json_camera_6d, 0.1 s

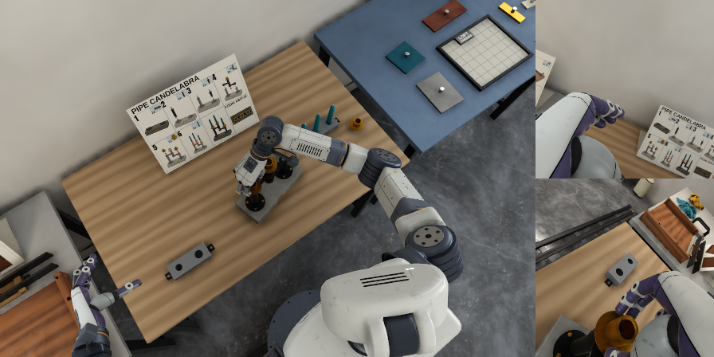R -47 20 1283, 1 36 93, -66 70 -26, 38, tips 14 20 124, 24 73 125, 6 73 125, -10 40 66, -21 39 60. L -341 207 895, 39 -53 75, 90 41 -17, 96, tips 15 12 123, 21 -106 124, 4 -106 125, -13 -107 122, -28 -104 102. Base. Camera 1435, -2 -35 -93
{"right": {"position": [-0.047, 0.020, 1.283], "rotation": [0.747, 0.617, -0.246, -0.664, 0.702, -0.257], "gripper": 0.038, "thumb": [0.014, 0.020, 0.124], "index": [0.024, 0.073, 0.125], "middle": [0.006, 0.073, 0.125], "ring": [-0.010, 0.040, 0.066], "little": [-0.021, 0.039, 0.060]}, "left": {"position": [-0.341, 0.207, 0.895], "rotation": [0.218, -0.743, -0.633, 0.897, 0.409, -0.171], "gripper": 0.096, "thumb": [0.015, 0.012, 0.123], "index": [0.021, -0.106, 0.124], "middle": [0.004, -0.106, 0.125], "ring": [-0.013, -0.107, 0.122], "little": [-0.028, -0.104, 0.102]}, "base": [0.000, 0.000, 0.000]}

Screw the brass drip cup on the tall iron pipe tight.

{"right": {"position": [-0.049, 0.021, 1.283], "rotation": [0.972, 0.213, -0.099, -0.234, 0.912, -0.337], "gripper": 0.029, "thumb": [0.015, 0.025, 0.124], "index": [0.024, 0.068, 0.125], "middle": [0.006, 0.068, 0.125], "ring": [-0.010, 0.040, 0.066], "little": [-0.021, 0.039, 0.060]}, "left": {"position": [-0.342, 0.207, 0.895], "rotation": [0.218, -0.743, -0.633, 0.897, 0.409, -0.171], "gripper": 0.096, "thumb": [0.015, 0.012, 0.123], "index": [0.021, -0.106, 0.124], "middle": [0.004, -0.106, 0.125], "ring": [-0.013, -0.107, 0.122], "little": [-0.028, -0.104, 0.102]}, "base": [0.000, 0.000, 0.000]}
